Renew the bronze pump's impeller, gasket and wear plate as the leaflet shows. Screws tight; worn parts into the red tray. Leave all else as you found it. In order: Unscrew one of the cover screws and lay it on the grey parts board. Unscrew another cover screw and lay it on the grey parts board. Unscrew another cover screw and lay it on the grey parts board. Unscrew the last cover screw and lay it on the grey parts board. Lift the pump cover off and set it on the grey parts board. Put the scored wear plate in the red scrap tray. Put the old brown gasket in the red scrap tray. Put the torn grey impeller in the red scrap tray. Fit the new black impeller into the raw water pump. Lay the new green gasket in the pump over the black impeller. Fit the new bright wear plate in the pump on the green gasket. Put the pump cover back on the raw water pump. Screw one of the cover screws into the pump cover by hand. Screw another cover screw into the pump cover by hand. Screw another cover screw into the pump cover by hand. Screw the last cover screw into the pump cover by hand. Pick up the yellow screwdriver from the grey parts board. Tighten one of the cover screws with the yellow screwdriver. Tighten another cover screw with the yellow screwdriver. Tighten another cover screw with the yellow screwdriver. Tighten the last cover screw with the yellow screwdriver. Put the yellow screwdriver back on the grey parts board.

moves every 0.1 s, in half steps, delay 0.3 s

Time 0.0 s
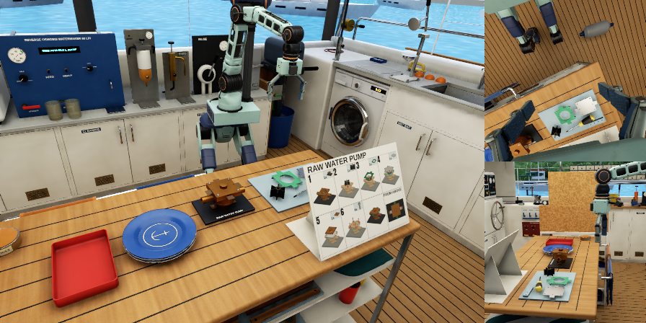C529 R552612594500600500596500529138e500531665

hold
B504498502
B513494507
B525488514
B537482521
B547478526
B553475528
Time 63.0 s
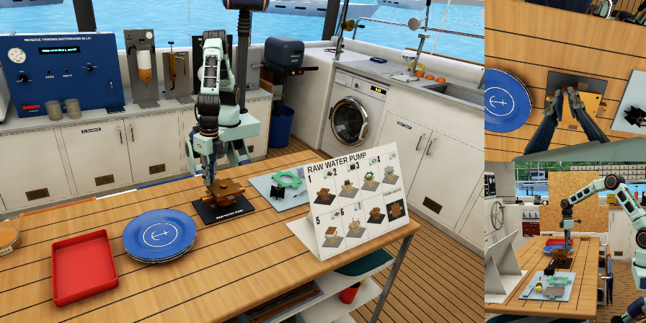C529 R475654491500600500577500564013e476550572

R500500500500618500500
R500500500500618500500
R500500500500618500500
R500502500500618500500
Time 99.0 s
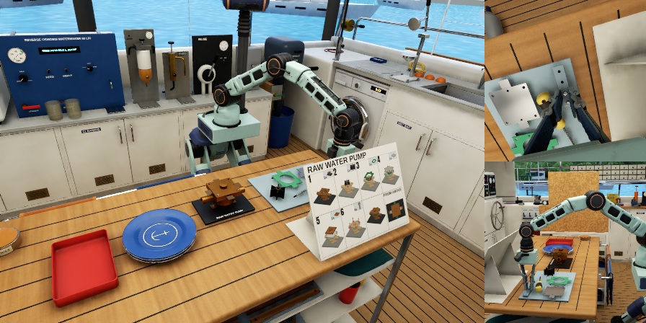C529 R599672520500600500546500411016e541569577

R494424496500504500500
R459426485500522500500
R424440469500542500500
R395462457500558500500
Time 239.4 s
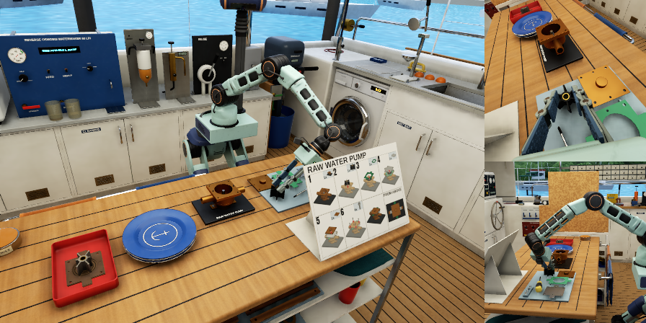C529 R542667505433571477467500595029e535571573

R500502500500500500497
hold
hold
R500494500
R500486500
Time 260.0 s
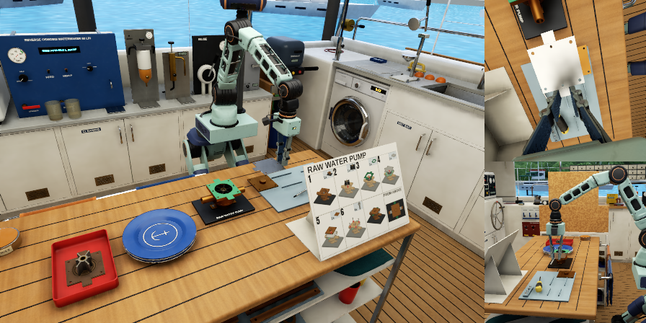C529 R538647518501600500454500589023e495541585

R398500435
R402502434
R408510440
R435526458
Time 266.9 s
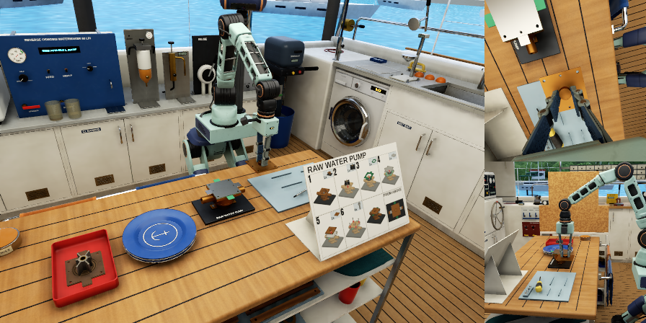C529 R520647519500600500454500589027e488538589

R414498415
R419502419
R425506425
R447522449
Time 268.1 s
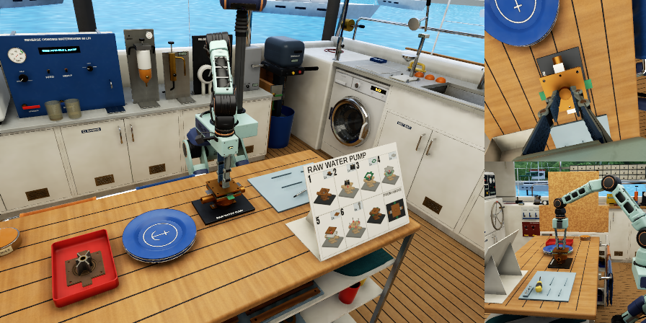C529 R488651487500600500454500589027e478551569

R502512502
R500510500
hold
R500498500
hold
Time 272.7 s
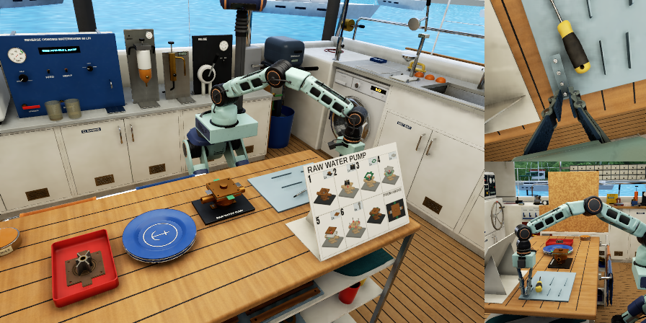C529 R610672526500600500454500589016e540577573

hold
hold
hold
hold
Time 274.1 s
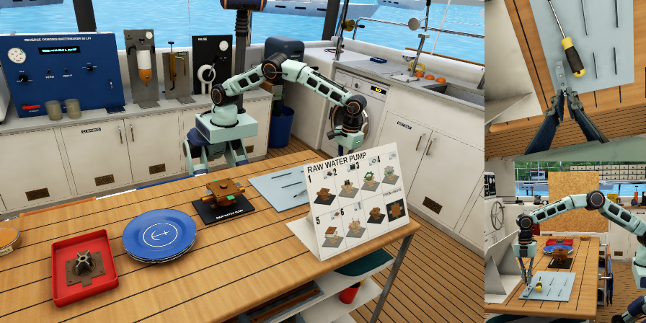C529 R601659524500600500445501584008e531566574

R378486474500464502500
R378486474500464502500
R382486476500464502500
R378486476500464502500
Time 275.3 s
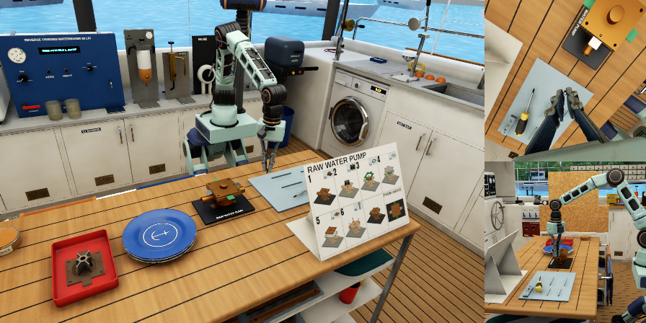C529 R522648508501600500402501517008e484543579

R390490477500468502500
R425510485500476502500
R457526491500486502500
R482522495
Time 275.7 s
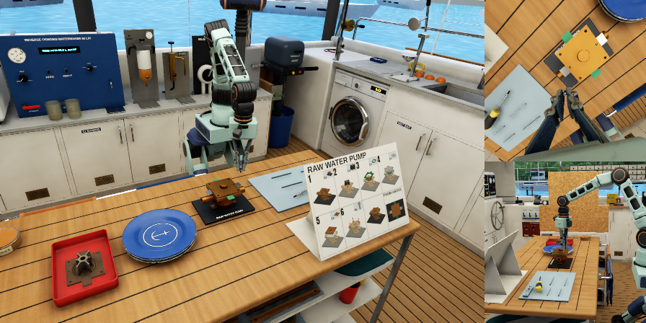C529 R498646503500600500400500492008e474543581

hold
R500500502498500500500
hold
hold
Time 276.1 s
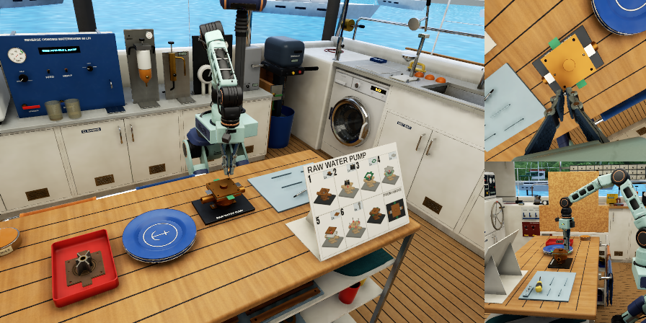C529 R492649502500600501401500485008e471544579

R501504490
R501508484
R501508488e489510487
R500504498e486506493
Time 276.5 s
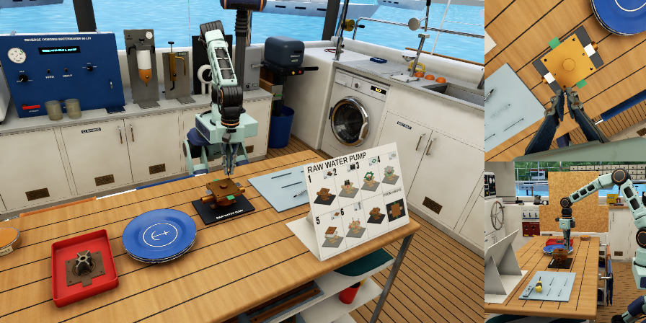C529 R492650502500600500401500485008e471544579

R498504500e488504497
R500506500e490504497
R502504498
R500504498
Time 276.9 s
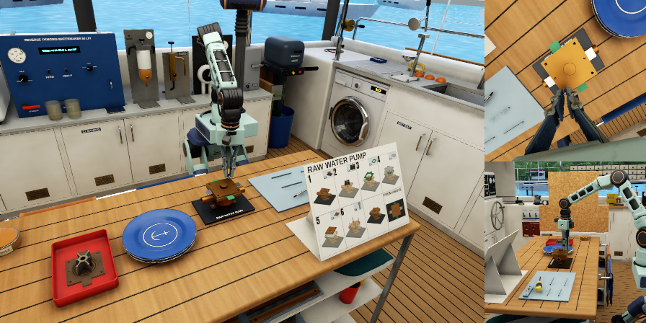C529 R492651500500600500401500485008e469546577

R500508500
R500512500
R500512500
R500512500
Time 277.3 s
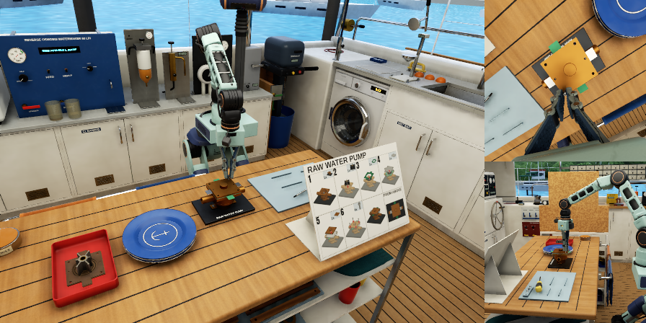C529 R492652500500600500401500485008e468546576

R500508500
hold
hold
R500504500500548498500
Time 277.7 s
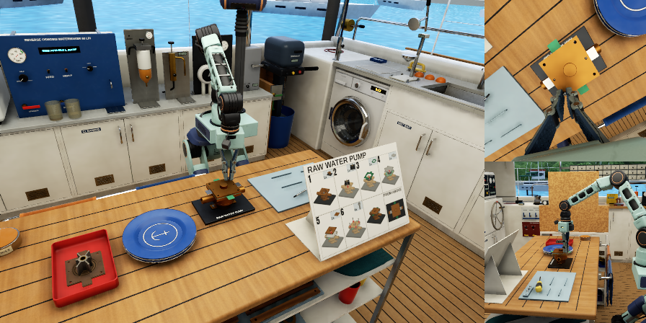C529 R492654500500600500401500485008e468547576

R500504500500596498500
R502504500500614500500
R502504500502616500500
R502504500502618500500
R502504500500616500500
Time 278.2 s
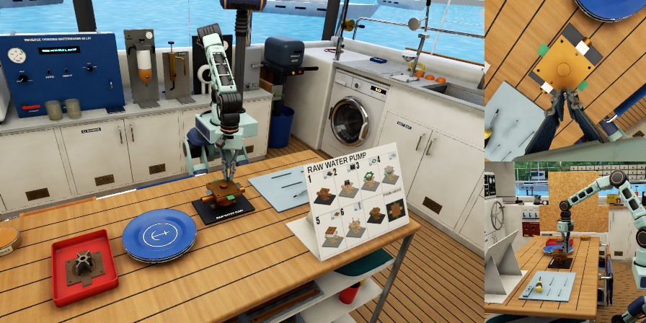C529 R492654500500600500404500529008e472546577

R502504500500616500500
R502504500500616500500
R502504500502618500500
R502504500502616498500
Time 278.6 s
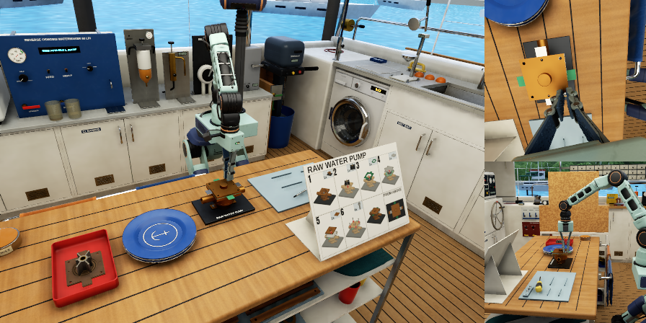C529 R492654500500600500460500592008e478545577

R502504500500616498500
R502504500500618500500
R502506500500618500500
R502506500500616500500
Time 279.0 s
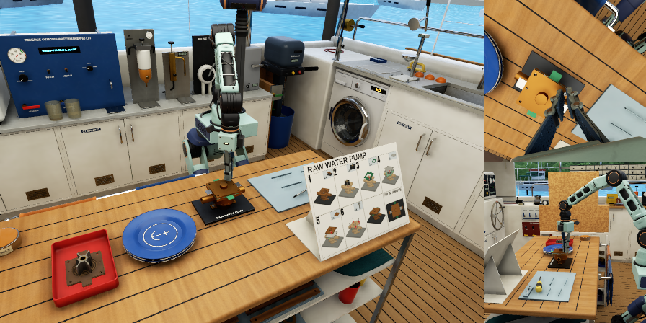C529 R492654500500600500544500590008e484544578

R502506500502618500500
R502506500502618498500
R502506500500616498500
R502506500500618500500
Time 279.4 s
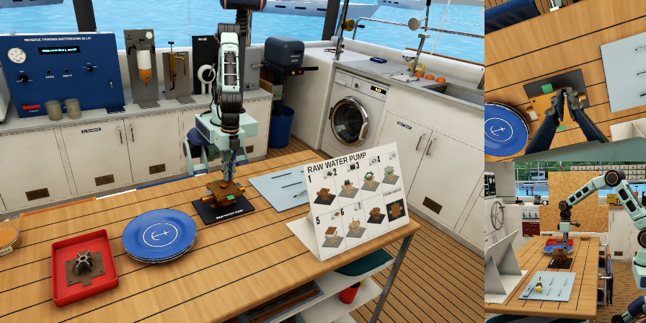C529 R492654500500600500597500524008e489544578

R502506500500618500500
R502506502500616500500
R502506500500616500500
R502506500502618500500
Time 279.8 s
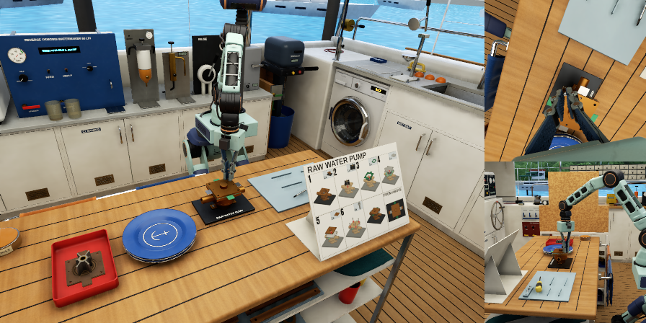C529 R492654500500600500581500441008e495545578

R502506500502616498500
R502506502500616500500
R502506502500616500500
R502506502500618500500
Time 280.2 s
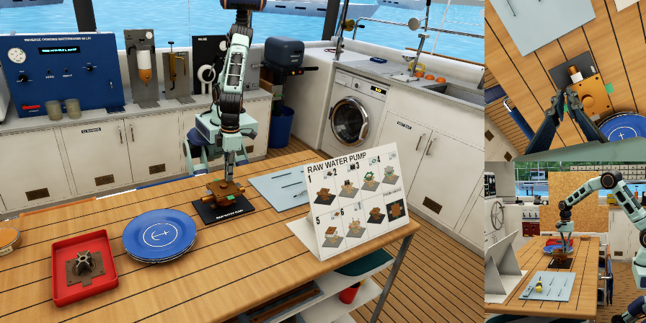C529 R492654500500600500508500400008e500546578

R502508500502616500500
R502508500502616500500
R502508500500618500500
R502508502500608500500
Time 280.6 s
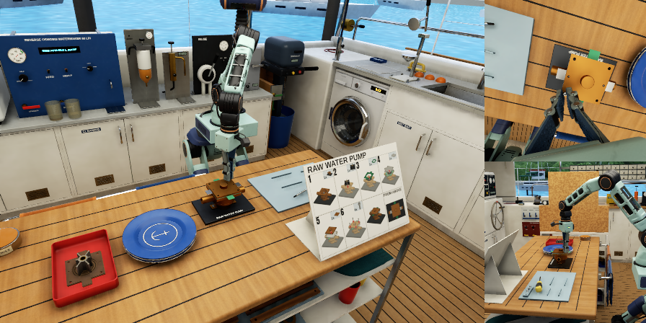C529 R492654500500600500430500429008e507548578

R502508500502570500500
R502506500502526500500
hold
hold
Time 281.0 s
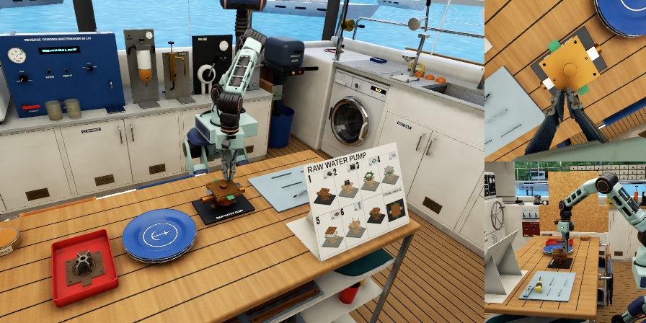C529 R492654500500600499400500501008e513550578

R502506502500500500510
R502506502500500500505
hold
R500508500
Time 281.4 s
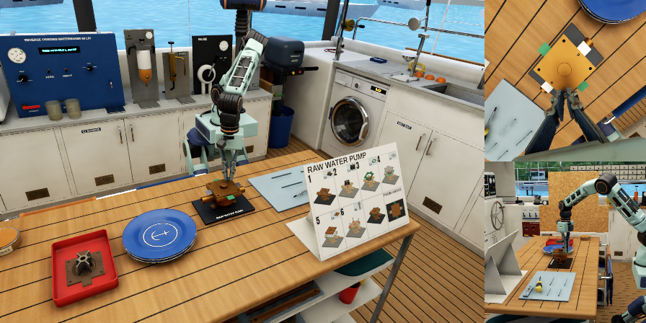C529 R492654500500600500400500506008e513550578

R500508500502492500500
R500506502500452500500
R500506502500408500500
R500504500500386500500
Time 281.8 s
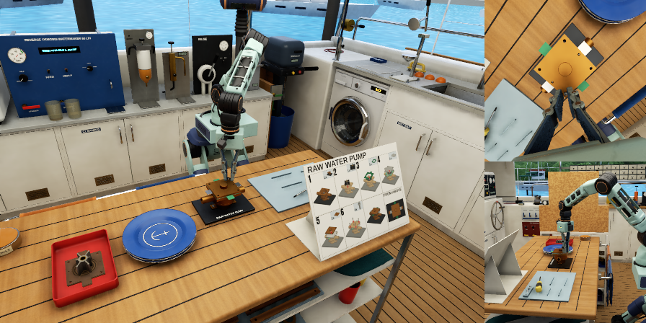C529 R492654500500600500400500505013e513550578

R500504498500382500500
R502502498500380500500
R502502500500380500500
R502502500500382498500
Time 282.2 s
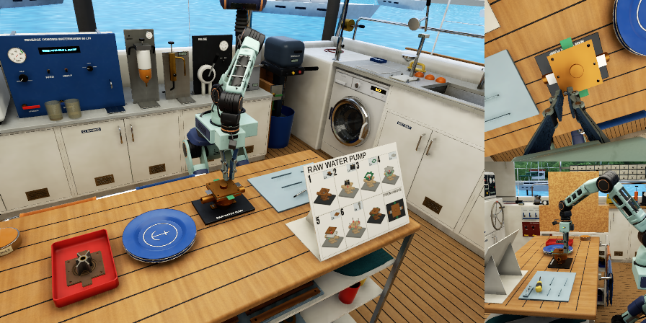C529 R492654500499600500418500442013e507548579

R500502500500382500500
R500502500500382500500
R500502500500382500500
R498502500500380500500
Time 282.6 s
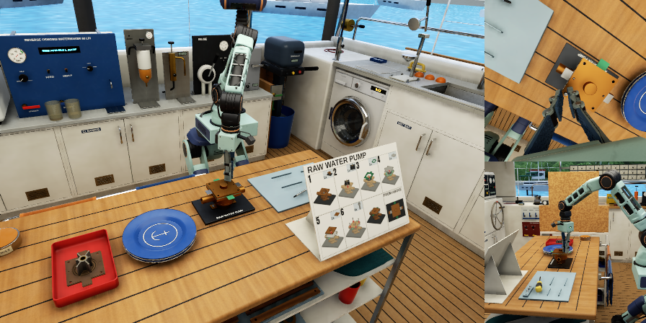C529 R492654500500600500494500400013e500545579

R498502500500382500500
R500502498500382500500
R500502498500382500500
R500502498500380500500
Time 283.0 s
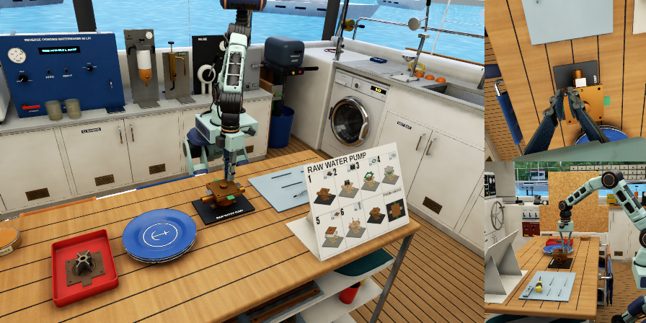C529 R492654500500600500573500432013e494544579

R500502500500382500500
R500502500500384500500
R500502500498382500500
R500502498498382500500
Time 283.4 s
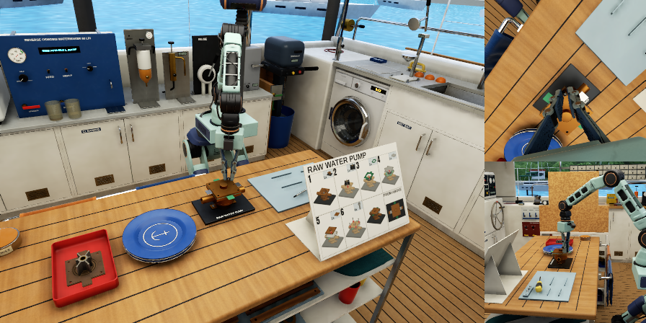C529 R492654500500600500599500514013e489544578

R500502500500382500500
R500502500500382500500
R500500500500382500500
R502500500500384500500
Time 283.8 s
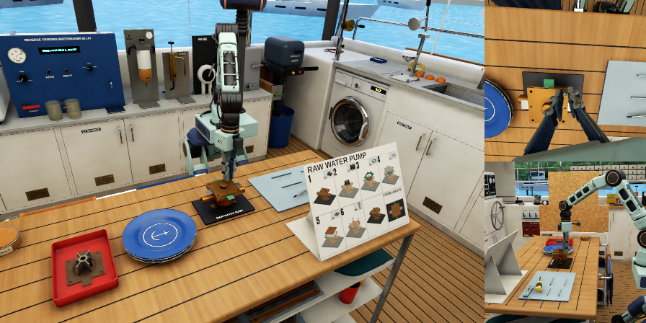C529 R492654500500600500552500585013e483544578

R500500498500382500500
R498500500500382500500
R500502500500380500500
R500502500500384500500
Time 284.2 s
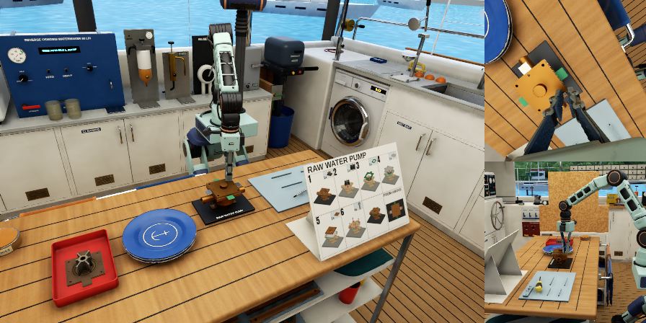C529 R492654500500600500468500595013e478545577

R500502498498388500500
R500502498498410500500
R500502500500438500500
R500502500500450500500
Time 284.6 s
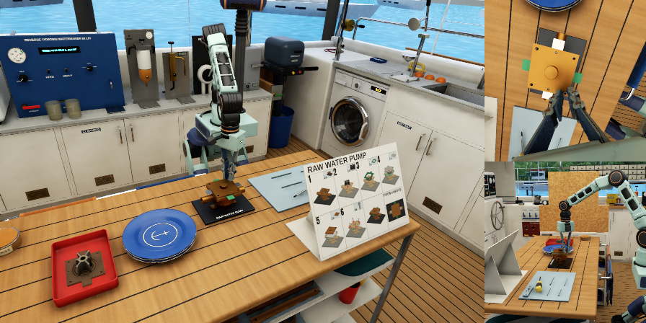C529 R492654500500600500406500535013e472546576

R500504500500452500500e478508495
R500504500500458500500e455518491
R500502500500476500500
hold
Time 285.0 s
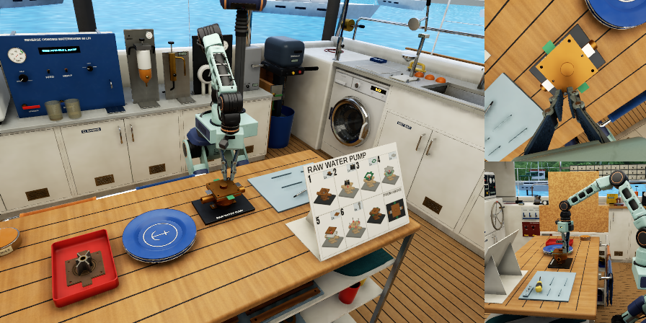C529 R492654500500600500401500487013e468547576

hold
hold
R500502498500500500487
hold
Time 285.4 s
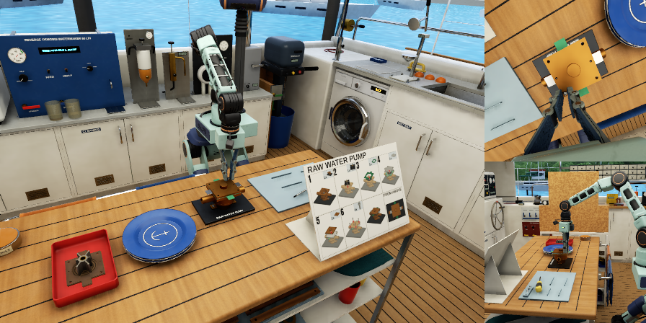C529 R492654500500600500404499472013e464548575

hold
R500502500
R500502500500512498500
R500502500502554498500
R500502500502596500500
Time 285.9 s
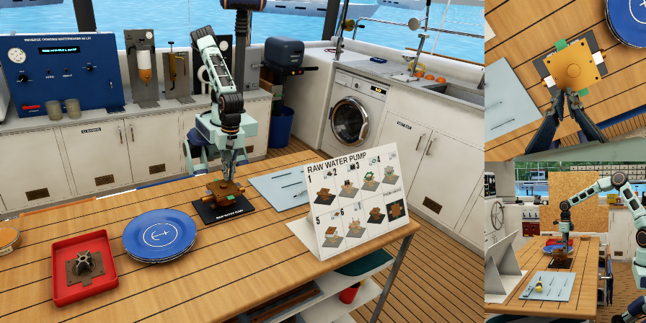C529 R492655500499600500404499471008e464549575

R500502500500616500500
R500502500500622500500
R500502500500618500500
R500502500500618500500
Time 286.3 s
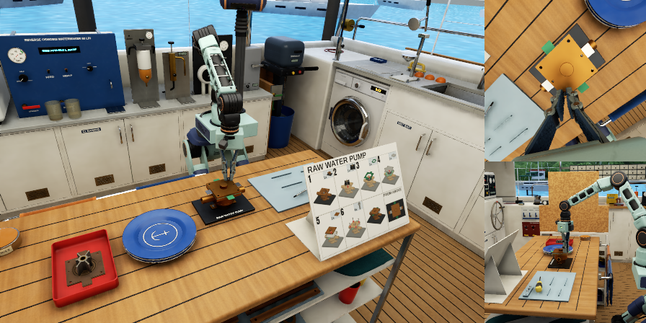C529 R492655500500600500402500520008e468547576

R500502500500620498500
R500502500500618498500
R502502500502618500500
R502504502502620500500
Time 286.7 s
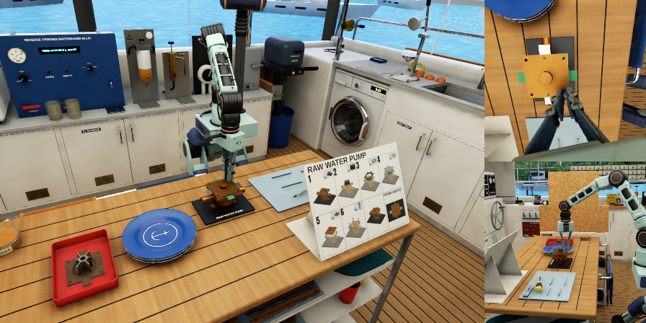C529 R492655500500600500454500589008e475545577

R502504502500618500500
R500504502500618500500e518498501
R500504502500620500500
R502504502500620498500
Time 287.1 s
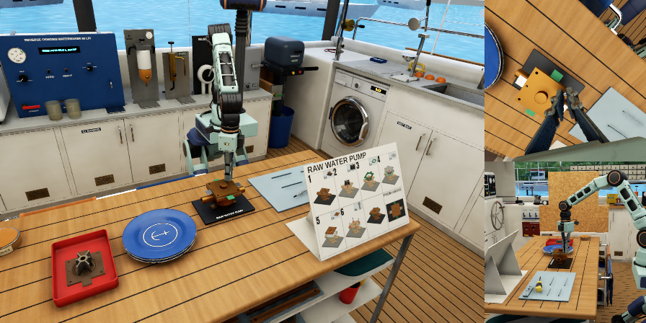C529 R492655500500600500540500592008e481544577

R502504502500620498500
R502504502502618498500
R502504502502618498500
R502504502500620498500
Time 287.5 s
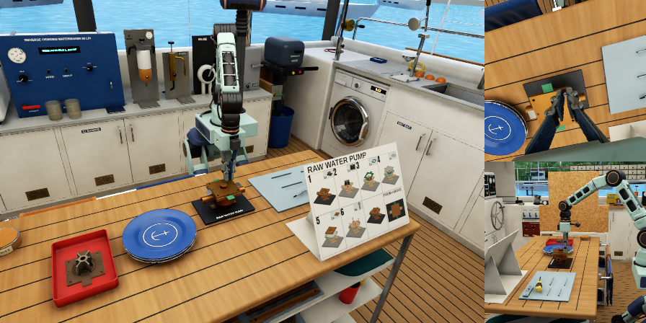C529 R492654500500600500596500526008e486544578

R502504502500618500500
R502506502502618498500
R502506502502618498500
R502506502502618500500
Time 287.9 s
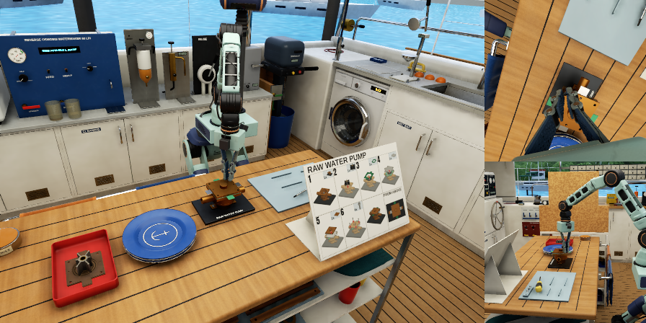C529 R492654500500600500581500442008e491544578

R502506502502620500500
R502506502500618500500
R502506502500618500500
R502506502500620500500
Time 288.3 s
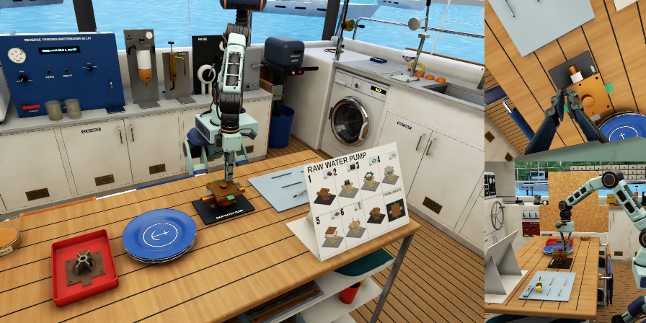C529 R492654500500600500506500400008e497545578

R502506502500620500500
R502506502500618500500
R502506502500620500500
R502508502502610498500
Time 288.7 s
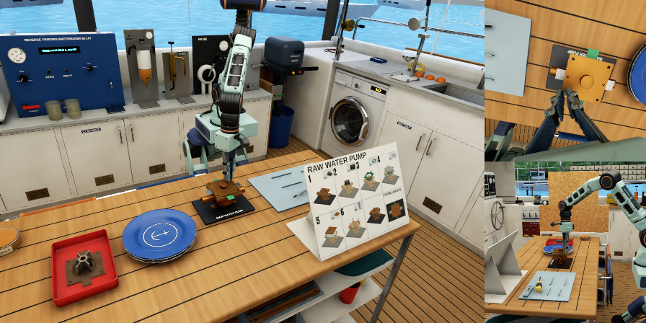C529 R492654500500600500427500432008e504547578

R502508502502564500500
hold
hold
R502508502500500500510
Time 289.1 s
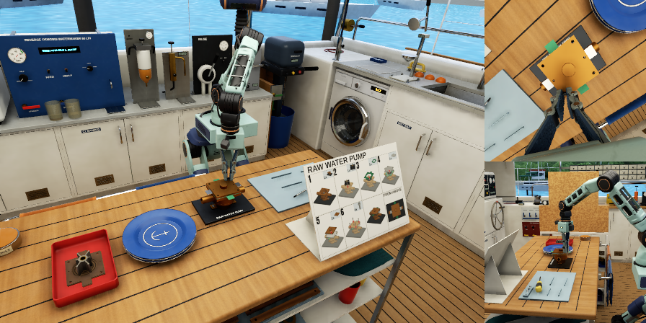C529 R492654500500600500400500506008e510549578

R502508502500500500505
hold
R500508502502498500500
hold
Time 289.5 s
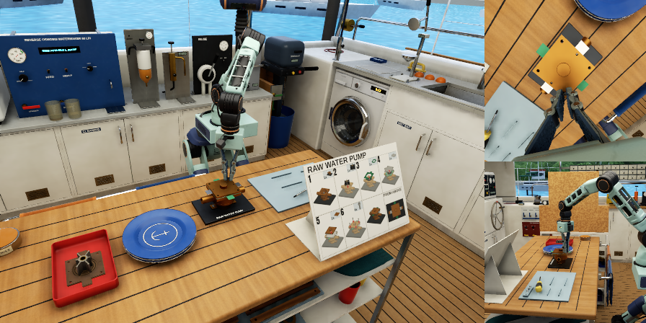C529 R492654500500600499401500510010e510549579

R500508502502468500500
R500506502502420500500
R500506500500388500500
R502504498500380500500
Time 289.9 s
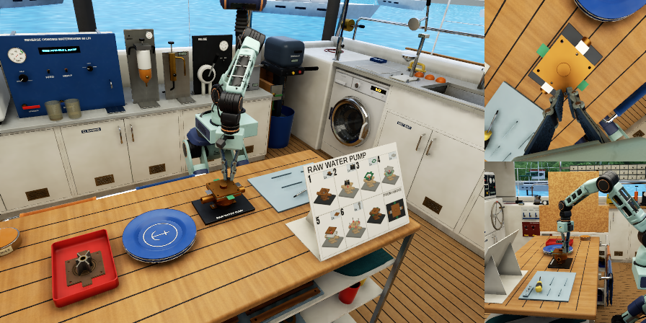C529 R492654500500600499400500508013e509548579

R502504498500378500500
R502504498500376500500
R500504500500380500500
R500504502500380500500
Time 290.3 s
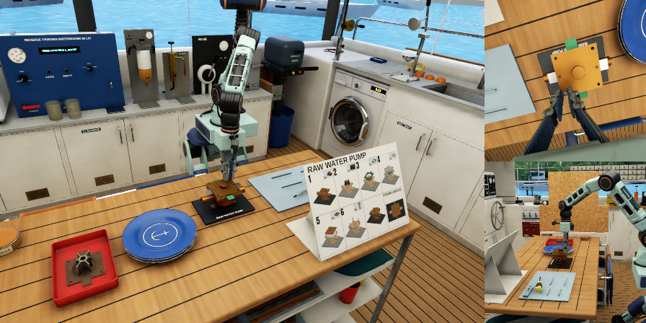C529 R492654500499600500424499435013e503546579

R498504500502382500500
R498504500502382500500
R500504500500380500500
R502502502500380500500
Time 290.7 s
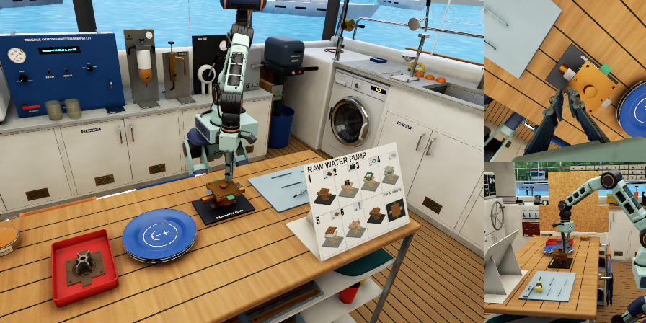C529 R492654500500600500504500400013e497545579

R500502502500380500500
R498502498500382500500
R500502498500382500500
R502502498500382500500
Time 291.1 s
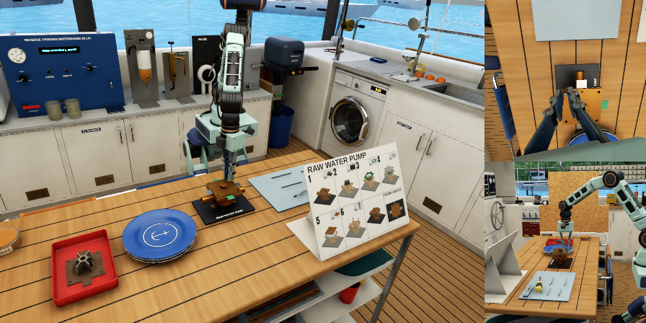C529 R492654500500600500581500441013e491544579

R500502498500382500500
R500502498500380500500
R500502498500380500500
R500502500500382500500
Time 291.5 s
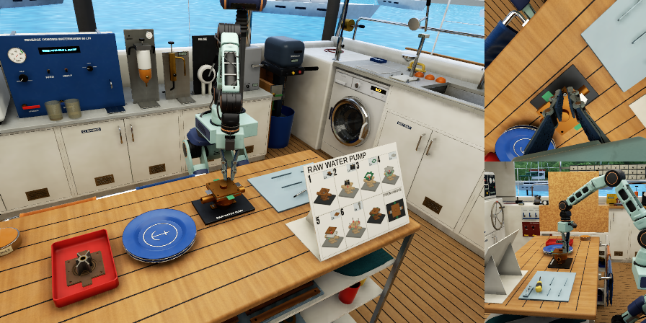C529 R492654500500600500597500524013e485544578

R500502500500382500500
R500502500500382500500
R500502500500382500500
R500502500500382500500
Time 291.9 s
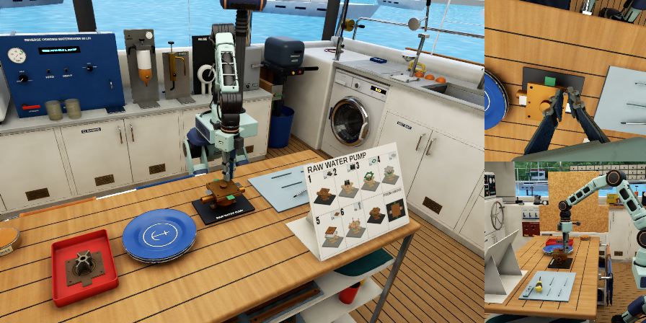C529 R492654500500600500541500591013e480545577

R500502500500382500500
R500502500500382500500
R500502500500382500500
R500502500500382500500
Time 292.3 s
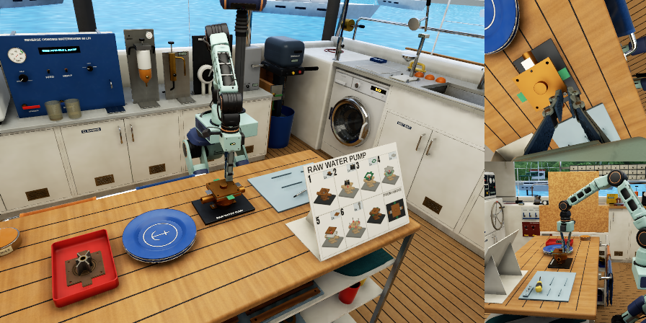C529 R492654500500600500456500590013e474545576

R500504500498382500500
R500504500500382500500e453516493
R500504500500412500500e451520491
R498504498500460498500
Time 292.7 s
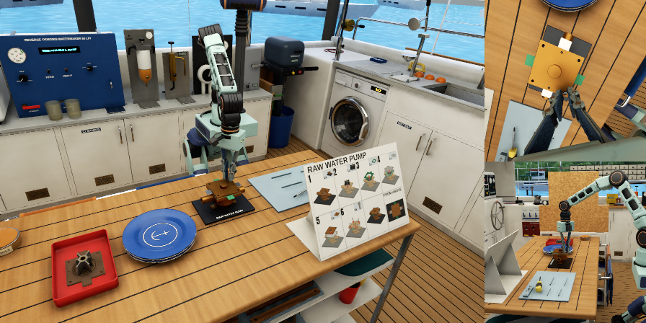C529 R492654500500600500403500522013e468547576

hold
R502504498500500500500
hold
R500504498500500500487
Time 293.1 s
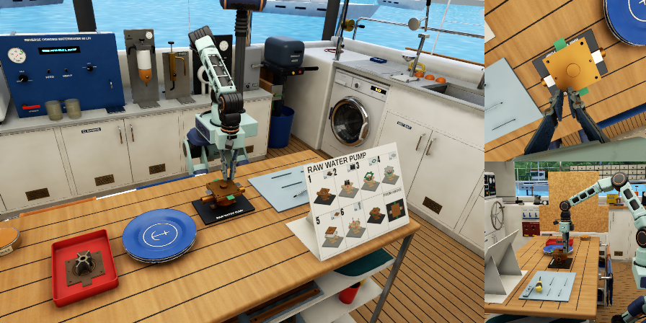C529 R492654500500600500404500471013e462549575

hold
R502504498500502498500
hold
hold
